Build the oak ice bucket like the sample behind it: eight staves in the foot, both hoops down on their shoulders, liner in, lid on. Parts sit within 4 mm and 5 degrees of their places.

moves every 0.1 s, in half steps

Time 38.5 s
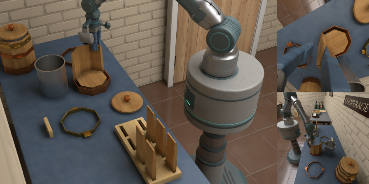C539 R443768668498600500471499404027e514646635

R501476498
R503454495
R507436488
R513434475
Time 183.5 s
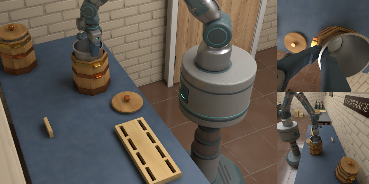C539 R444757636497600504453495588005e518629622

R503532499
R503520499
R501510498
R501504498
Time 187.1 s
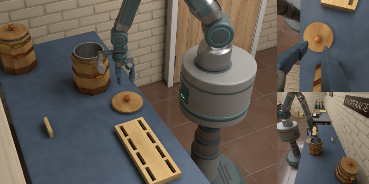C539 R477780609500600500406500465043e518628610

R512556492500488500500
R508538492
R506524496
R505510498
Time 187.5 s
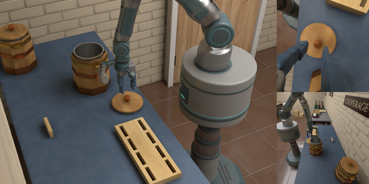C539 R479790608500600500408500460043e511635609

hold
hold
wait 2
R499498502
hold
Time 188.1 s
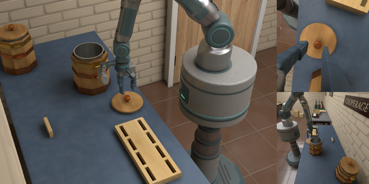C539 R479790608500600500408500460043e511635609

hold
hold
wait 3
R504510502
R504524502
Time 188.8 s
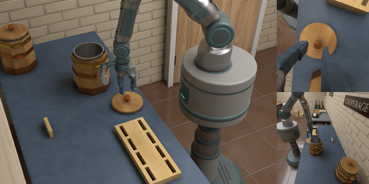C539 R479792608500600500408500460043e510636609

R504534502
R504536502
R506536501
R505532502
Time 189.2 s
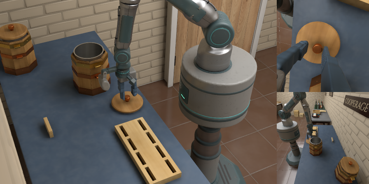C539 R480800609500600500408500460043e505642609

R505524502
R504516502
hold
hold
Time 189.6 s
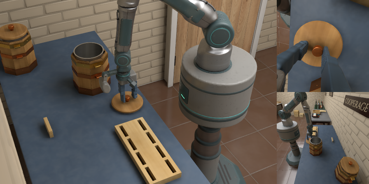C539 R480803609500600500408500460043e502645609

R503498499500498500460
R503498499500498500460
R503498499500500500460
R502498501500500500469
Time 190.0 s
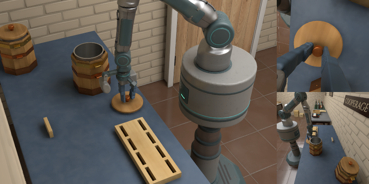C539 R480803609500600500409500459029e502645609

hold
hold
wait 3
R501480498
R501460498
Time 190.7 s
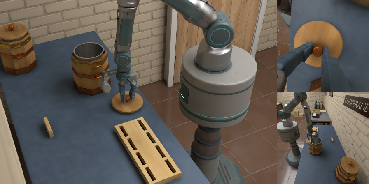C539 R480802609500600500409500459028e503644609

R502434501
R504414502
R498394504
R496386505
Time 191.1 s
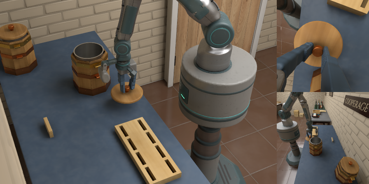C539 R480785609500600500409500459028e515631610

R491384509
R487388514
R481396518
R476408520
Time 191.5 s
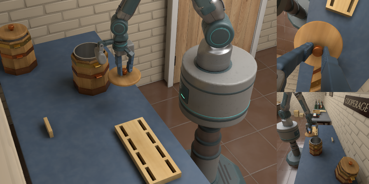C539 R477762612500600500409500459028e532618612

R471420524
R467432529499500502500
R463444534
R457454537
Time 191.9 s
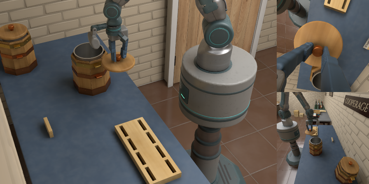C539 R470747618500600499409499459028e538615614

R452468542
R446480546
R435488556
R425494563
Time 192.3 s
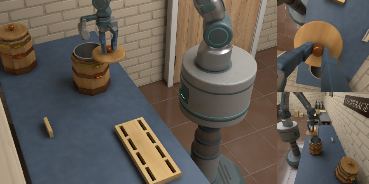C539 R458743628500600499409500459028e532618619

R424498567
R430500563
R439502553
R447504544
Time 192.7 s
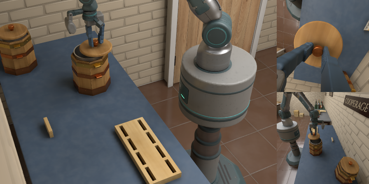C539 R442744642500600499409500459028e521627625

R458506536
R468506527
R478504519
R488502512
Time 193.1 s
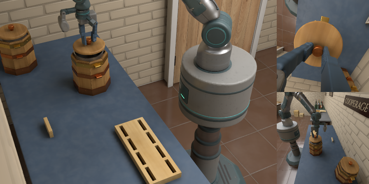C539 R434746649500600499409499459028e515632628

R496500505
hold
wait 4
R503494497
hold
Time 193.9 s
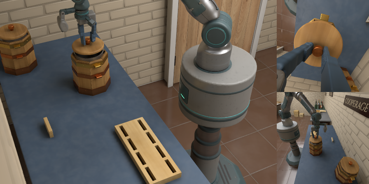C539 R433747649499600499409499459028e515633629

hold
R503496497
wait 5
R505502498
R507508499501500503500
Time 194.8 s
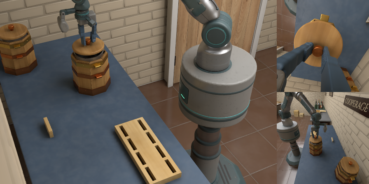C539 R434747649499600500409499459028e515633629

R505510498
R503508497
R503508497
R503508499
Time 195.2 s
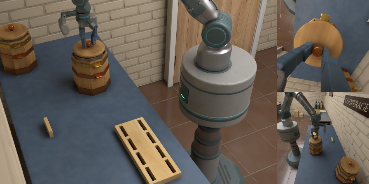C539 R434750649498600500409498459028e514633629

R501508498
R501506498
R503504499
R503500499
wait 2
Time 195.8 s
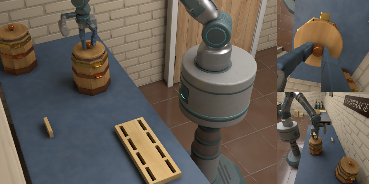C539 R434752649499600500409499459028e513634629

R503500499499500502515
hold
hold
R503498497
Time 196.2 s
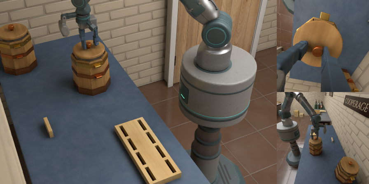C539 R434752649498600499409498459043e513634629

hold
hold
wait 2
R503476499
R501454498
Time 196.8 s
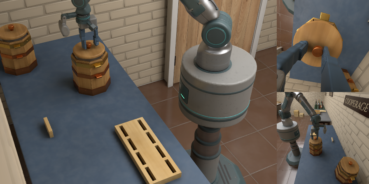C539 R434751649498600499409498459043e514634629

R503438497
R506438496501500498500
R513444495
R523452493
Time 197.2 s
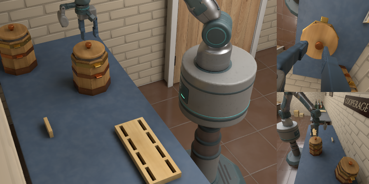C539 R435739649498600500409499459043e519629628

R538460489
R550466485501500498500
R564474485
R571482484
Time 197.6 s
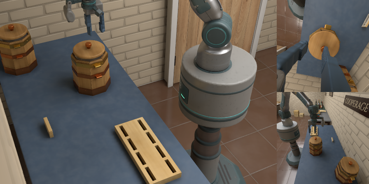C539 R444732646499600500409499459043e528622625

R571488484
R561490486
R544492489499500497500
R527494493
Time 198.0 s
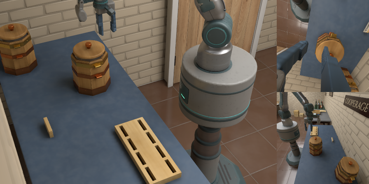C539 R457730644499600500409499459043e537616623

R513496495
hold
hold
hold
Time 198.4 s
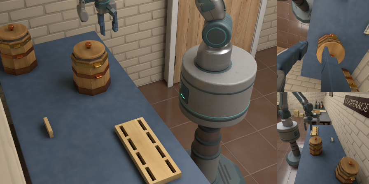C539 R458730643500600500409500459043e538616623

hold
hold
hold
hold
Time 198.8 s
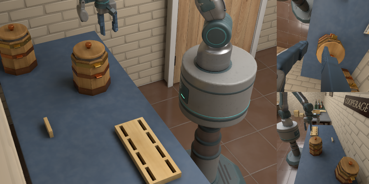C539 R458730643500600500409500459043e538616623

hold
hold
hold
hold
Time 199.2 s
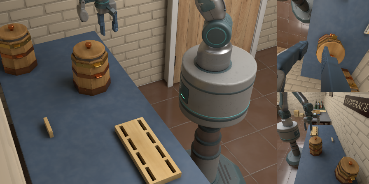C539 R458730643500600500409500459043e538616623

done
